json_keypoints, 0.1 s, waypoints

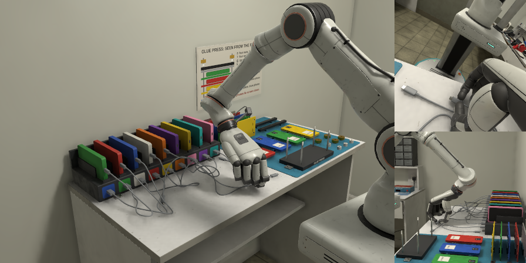R 505 30 7, -7 -10 -99, -99 8 6, 0, tips 24 51 154, 27 78 156, 9 62 96, -14 59 86, -30 57 78. Base. Camera -288 748 572, 79 -51 -34, -55 -84 -2
{"arm": {"points": [513.1, 41.7, 125.6, 514.7, 29.0, 5.9, 494.8, 30.6, 7.1], "thumb": [24.2, 51.3, 154.4], "index": [26.7, 77.8, 156.1], "middle": [9.5, 62.2, 96.2], "ring": [-14.3, 58.7, 86.0], "little": [-30.2, 56.9, 78.0]}, "base": [0.0, 0.0, 0.000]}

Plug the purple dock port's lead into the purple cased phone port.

{"arm": {"points": [513.0, 51.2, 131.0, 517.9, 39.1, 11.3, 498.1, 36.6, 12.4], "thumb": [25.3, 57.9, 152.1], "index": [27.3, 72.1, 154.0], "middle": [9.4, 62.7, 94.0], "ring": [-14.3, 59.7, 82.5], "little": [-30.5, 58.1, 75.4]}, "base": [0.1, 0.1, 0.000]}
